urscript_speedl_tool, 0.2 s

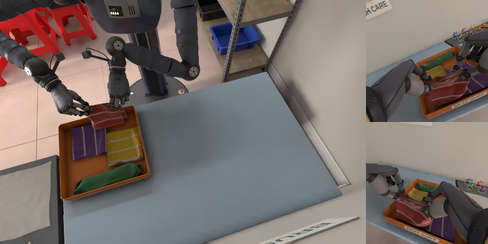R -388 700 414, 57 82 -3, 28 -23 -93, 2, tips 15 34 126, 25 50 126, 7 51 126, -10 43 56, -22 42 51. L -292 705 430, -25 92 -30, -28 23 93, 1, tips 14 -35 125, 24 -49 125, 8 -52 127, -10 -43 56, -22 -41 51. Base. Camera 847, -3 89 45, 100 3 0

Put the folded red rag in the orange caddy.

speedl(in_tool([-0.022, 0.050, 0.033, 0.17, -0.02, 0.10]), a=5) # right
rq_move(255) # right
set_thumb([0.000, 0.000, 0.000]) # right
set_index([0.000, 0.000, 0.000]) # right
set_middle([0.000, 0.000, 0.000]) # right
set_ring([0.000, 0.000, 0.000]) # right
set_little([0.000, 0.000, 0.000]) # right
speedl(in_tool([-0.015, -0.041, 0.044, -0.18, 0.01, -0.06]), a=5) # left
rq_move(254) # left
set_thumb([0.000, 0.000, 0.000]) # left
set_index([0.000, 0.000, 0.000]) # left
set_middle([0.000, 0.000, 0.000]) # left
set_ring([0.000, 0.000, 0.000]) # left
set_little([0.000, 0.000, 0.000]) # left
set_base([0.000, 0.000, 0.00])
